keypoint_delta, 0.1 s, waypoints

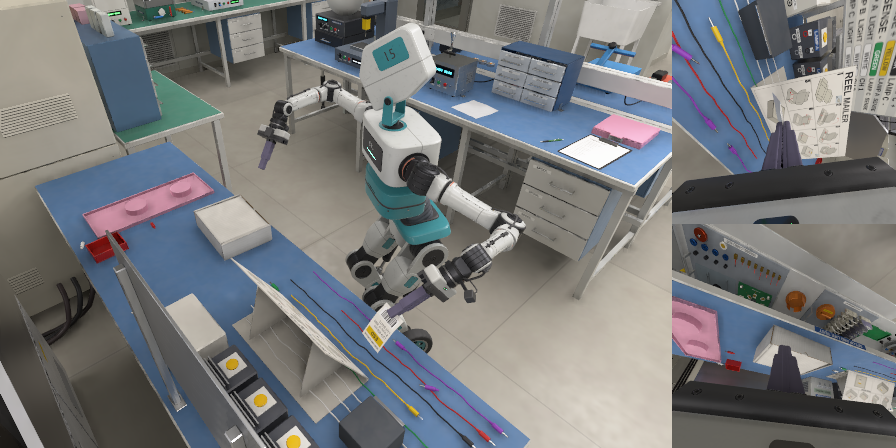R -313 950 1586, -35 74 -57, 85 0 -52, 0. L 150 915 770, -78 59 -19, -53 -79 -31, 0. Base. Camera 1909, 0 62 78, 100 0 0

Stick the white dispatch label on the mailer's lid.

R499500499500500501501500501 L432486561502504498508510502 B500500500
